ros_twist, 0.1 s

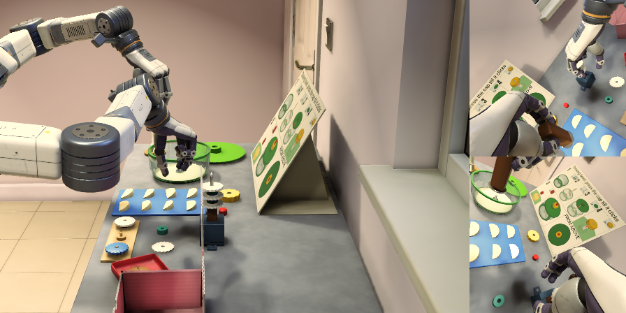R 514 132 172, 1 0 -100, 69 73 1, 35, tips 15 21 124, 24 72 125, 6 72 125, -10 40 66, -21 39 59. L 449 324 266, 0 0 -100, -91 42 0, 18, tips 15 -30 124, 24 -63 125, 6 -63 125, -10 -43 56, -22 -42 51. Base. Camera 622 -1368 736, 2 94 -34, 100 -2 0

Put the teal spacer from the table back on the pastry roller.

right_twist: {linear: {x: -0.051, y: 0.026, z: -0.192}, angular: {x: 0.00, y: 0.00, z: 0.00}}
right_gripper: {position: 0.036}
right_thumb: {thumb_x: 0.000, thumb_y: 0.000, thumb_z: 0.000}
right_index: {index_x: 0.000, index_y: 0.000, index_z: 0.000}
right_middle: {middle_x: 0.000, middle_y: 0.000, middle_z: 0.000}
right_ring: {ring_x: 0.000, ring_y: 0.000, ring_z: 0.000}
right_little: {little_x: 0.000, little_y: 0.000, little_z: 0.000}
left_twist: {linear: {x: 0.000, y: 0.000, z: 0.000}, angular: {x: 0.00, y: 0.00, z: 0.00}}
left_gripper: {position: 0.003}
left_thumb: {thumb_x: 0.000, thumb_y: 0.000, thumb_z: 0.000}
left_index: {index_x: 0.000, index_y: 0.000, index_z: 0.000}
left_middle: {middle_x: 0.000, middle_y: 0.000, middle_z: 0.000}
left_ring: {ring_x: 0.000, ring_y: 0.000, ring_z: 0.000}
left_little: {little_x: 0.000, little_y: 0.000, little_z: 0.000}
cmd_vel: {linear: {x: 0.000, y: 0.000}, angular: {z: 0.00}}
